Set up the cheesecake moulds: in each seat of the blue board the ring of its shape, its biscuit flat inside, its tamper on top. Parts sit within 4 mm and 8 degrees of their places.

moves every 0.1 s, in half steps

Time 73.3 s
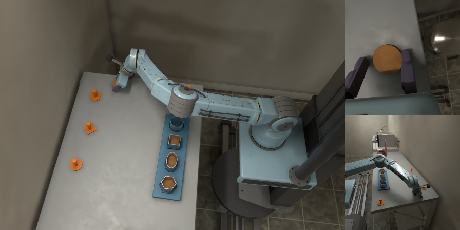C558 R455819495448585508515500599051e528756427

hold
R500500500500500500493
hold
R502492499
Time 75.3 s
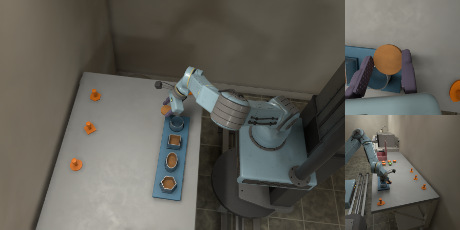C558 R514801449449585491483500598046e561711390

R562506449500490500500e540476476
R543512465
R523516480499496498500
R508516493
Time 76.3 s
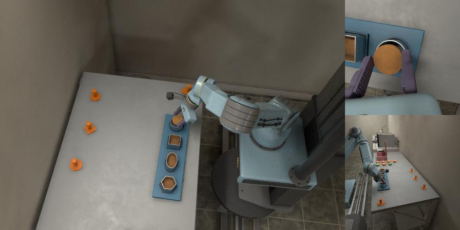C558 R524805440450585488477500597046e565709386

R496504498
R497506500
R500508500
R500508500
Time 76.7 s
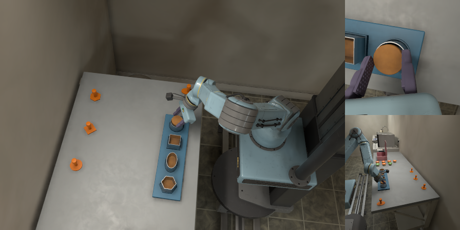C558 R523806440450585488477500597046e564710386

R500506500
hold
hold
hold
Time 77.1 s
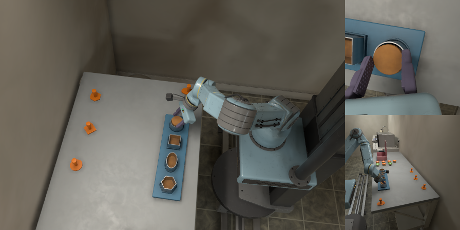C558 R523807440450585488477500597046e564711386

R500500500500500500510
hold
R500498500
R500496503
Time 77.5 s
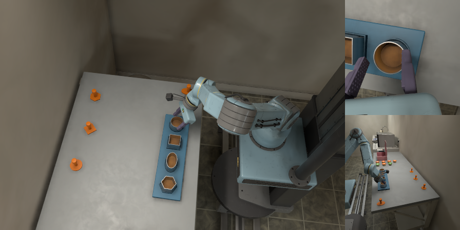C558 R524806440450585488477500597057e564711386

R498496504
R498498501500500500492
hold
hold
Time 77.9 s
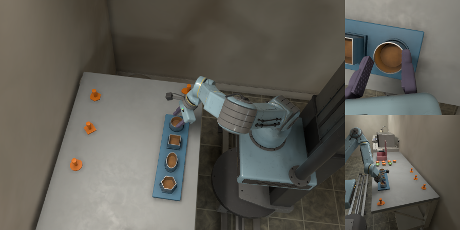C558 R523806441449585488477500597049e564710386

hold
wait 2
R502488506500504500500
R506476513500510500500
R512472526500520500500
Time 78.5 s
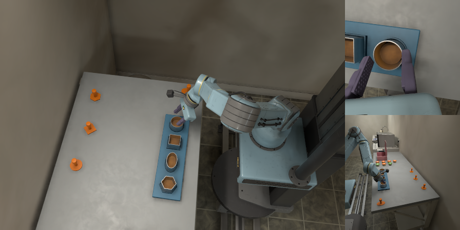C558 R524803443449585491482500598049e566708386

R516476537500530500500
R518482542500536500500
R521488545502536499500
R522490547502538499500
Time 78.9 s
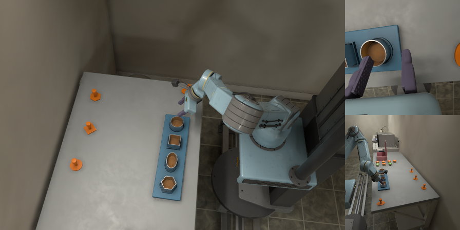C558 R528799451449586502505500600049e567708385

R523490544500538500500
R521492543500538500500
R523496544500538500500
R523496544502536499500
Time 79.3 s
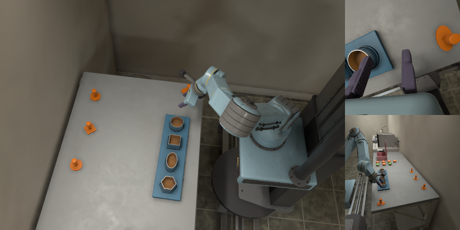C558 R533798462453586518537501593049e566710384

R521496543502536499500
R521498540500538500500
R521498540500538500500
R523498541500538500500
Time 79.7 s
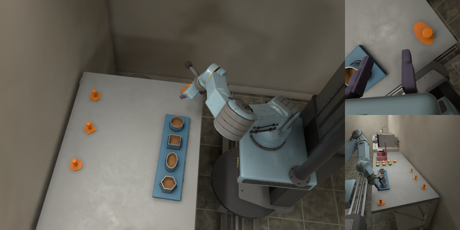C558 R538797471460586531562500579049e562714384

R520500541500536500500e475530498
R519504540500536500500e472534501
R519504537502536499500e474528504
R518506532502530499500e476522505
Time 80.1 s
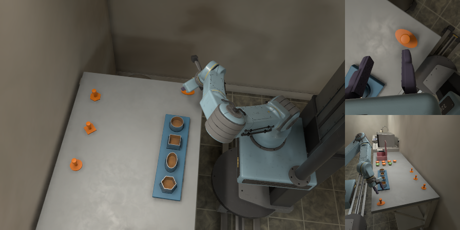C558 R542798480470587540581500559049e557720384

R514508525500524500500e478522506
R509510516500518500500
R505508509500510500500
R502506506500504500500
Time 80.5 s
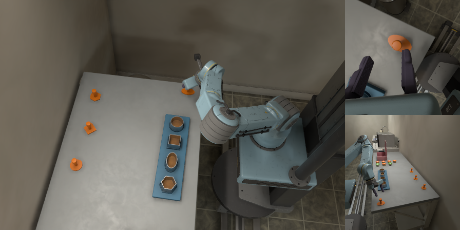C558 R544800483475587543587500550049e553724386

hold
R500500500
hold
R500502500500500500485
R495510507
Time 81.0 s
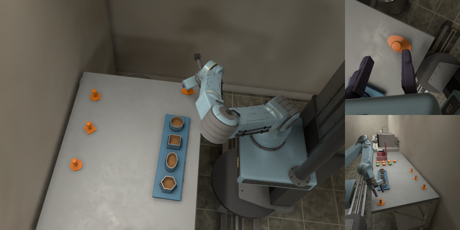C558 R544800483475587543587500550048e552724386

R489522515
R488532516
R491538511
R493536504
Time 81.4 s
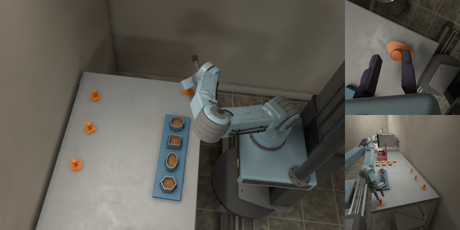C558 R542806486475587543587500550034e547730389

R496528501
R499520498
R502514499
R500506500
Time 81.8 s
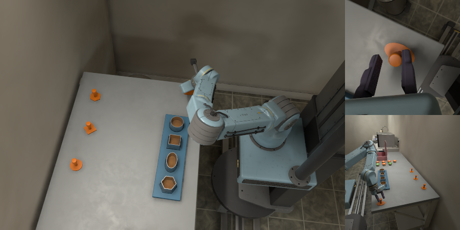C558 R541811486475587543587500550034e544735390

hold
hold
R500500500500502500479
hold
hold
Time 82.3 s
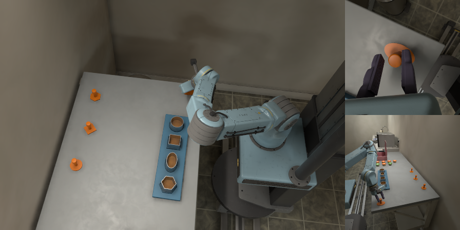C558 R541812486476587544587500549030e544735390

hold
hold
hold
R499496498500498500491
R499482498
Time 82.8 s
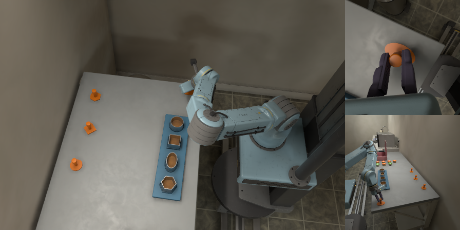C558 R541811486475587543587500549018e544735390

R498464491500496500500
R492450470500486500500
R487442445500474500500
R482448428500466500500
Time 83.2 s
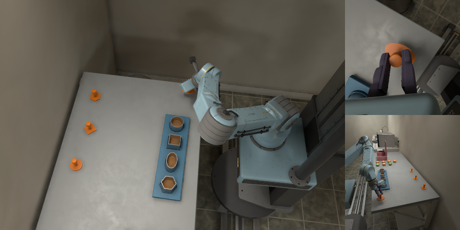C558 R539801479471587541581500558018e554724384

R478462423500464500500
R478474423500462500500
R480480422500462500500
R480484422500462500500
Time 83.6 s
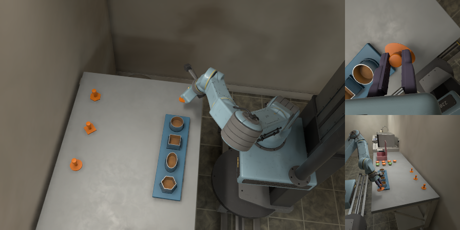C558 R535794462460586531561500579018e569715375

R478486421500462500500
R478490423499462498500
R477492422499462498500
R477494419500462500500
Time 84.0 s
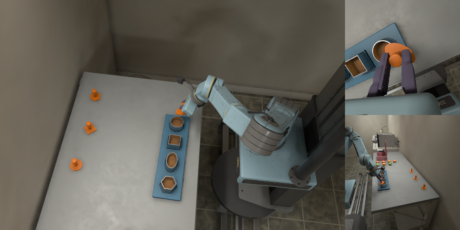C558 R531792445454587518536500593018e582710369

R480494419500462500500
R480496419500462500500
R478498421500462500500
R478498421500462500500
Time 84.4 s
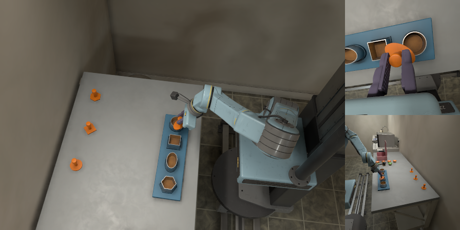C558 R526791427450587504507499600018e591707366

R480500419499464498500
R480502419497464500500
R480504419500462500500
R481504421500462500500e510500494
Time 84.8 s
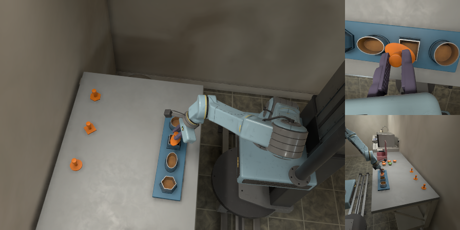C558 R523791412451587492483500599018e596706365

R483506422500464500500e506502495
R482510431500468500500e502504496
R487512445500474500500e496506498
R492516467499484498500e492508497
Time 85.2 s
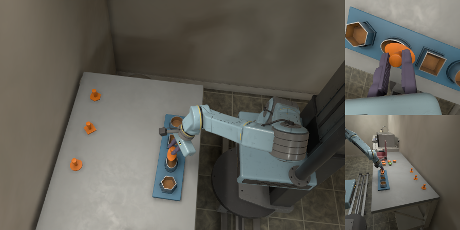C558 R519793396454587480458499591018e597707363

R497518484497492500500
hold
R500504500
hold
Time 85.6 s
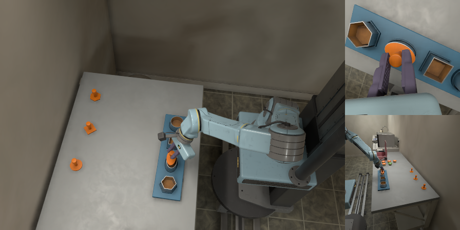C558 R518796392456586476453500588018e596708363

hold
hold
R502502499500498500500
R503506497
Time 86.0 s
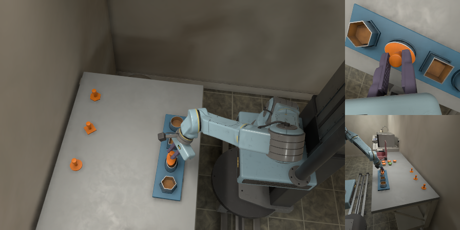C558 R518796392456587476453500588018e595708363

R505508496500498500500
R503510495500496500500
R500510497
R500510500
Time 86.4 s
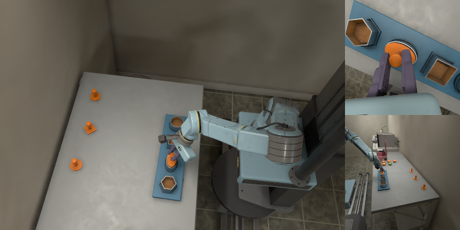C558 R519798391456587475451500587018e595709362

R500510500
R500510500
R500510500
R500510500
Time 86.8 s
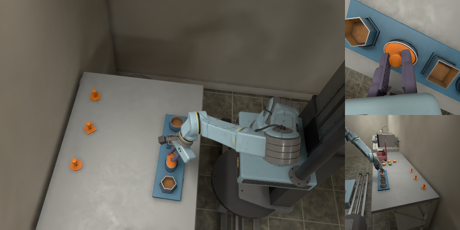C558 R519801391456586475451500587018e593710362

R500510500
R500510500
R500510500
R500512500
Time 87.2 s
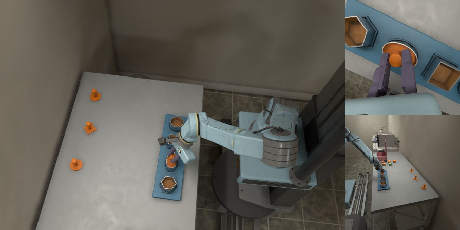C558 R519803391456586475451500587018e592712361

R501512502
R501510502
hold
hold
hold
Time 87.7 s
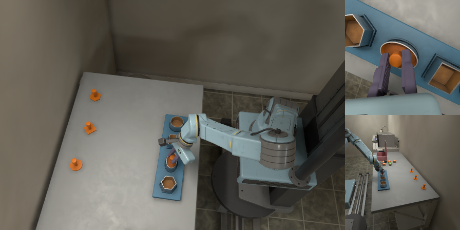C558 R519805392456586475451500587018e591713360

R500500500500500500515
hold
hold
hold
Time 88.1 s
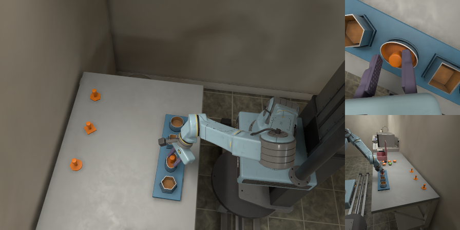C558 R519805392456586475451500587033e591713360

hold
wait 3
R498486501500500500512
R494470505
R470464518
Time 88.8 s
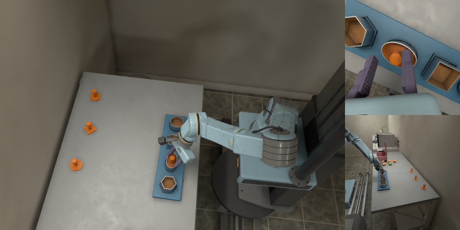C558 R519801392456586475451500587045e592711362

R443468529500500503500
R421480537e440508529
R414488541500498503500e426520530
R406494545498498504500e420526533
